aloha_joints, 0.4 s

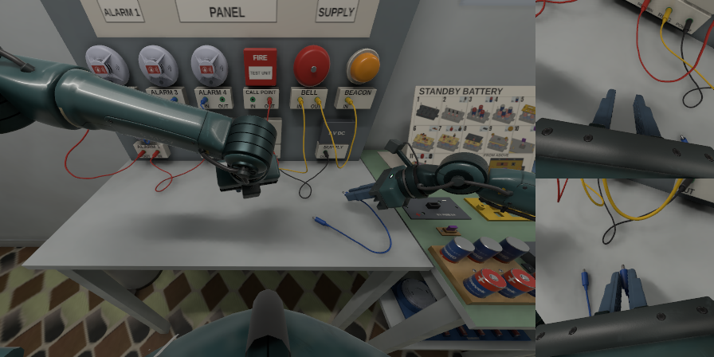R joints 81 77 -87 120 -89 41 -7, 465 -226 64, 46 53 -71, 74 -67 -1, 11. L joints 114 19 -105 118 -105 86 113, 441 51 116, 54 14 -83, 24 -97 0, 28. Torso joints 255. Base. Head 0 40. Camera 114 0 412, 77 0 -64, 0 -100 0
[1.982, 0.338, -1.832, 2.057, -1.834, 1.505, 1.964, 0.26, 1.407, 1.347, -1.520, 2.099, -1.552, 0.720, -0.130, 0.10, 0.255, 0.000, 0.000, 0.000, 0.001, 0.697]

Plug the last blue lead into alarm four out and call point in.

[1.895, 0.038, -1.721, 1.617, -1.529, 1.608, 2.143, 0.26, 1.425, 1.385, -1.502, 2.077, -1.530, 0.741, -0.129, 0.00, 0.254, 0.000, 0.000, 0.000, 0.001, 0.697]
